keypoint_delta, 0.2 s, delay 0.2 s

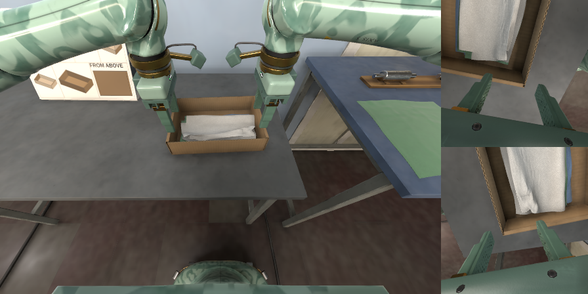R 107 266 300, -1 100 0, -6 -1 100, 64. L -125 265 284, 0 100 0, 4 0 -100, 64. Base. Head 0 54. Camera 399, 0 81 58, 100 0 0

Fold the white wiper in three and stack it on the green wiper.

R532469463502500463498501533 L468469461499499465496501533
